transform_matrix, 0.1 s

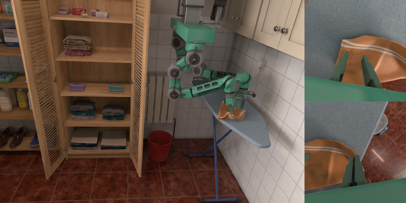R 300 -349 946, 26 -15 -95, -50 -87 0, 2. L 429 -217 922, 6 -8 -100, -79 -62 0, 36. Base. Camera -448 -1680 1705, 11 89 -44, 99 -9 6
right matrix: 0.827 -0.500 0.258 0.300 -0.476 -0.866 -0.151 -0.349 0.299 0.002 -0.954 0.946; gripper: 0.002
left matrix: 0.613 -0.788 0.056 0.429 -0.784 -0.615 -0.078 -0.217 0.096 0.004 -0.995 0.922; gripper: 0.036
base: 0.000 0.000 0.000

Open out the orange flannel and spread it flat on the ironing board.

right matrix: 0.826 -0.501 0.257 0.300 -0.478 -0.865 -0.151 -0.349 0.298 0.002 -0.955 0.945; gripper: 0.000
left matrix: 0.612 -0.789 0.058 0.429 -0.785 -0.614 -0.076 -0.218 0.095 0.001 -0.995 0.921
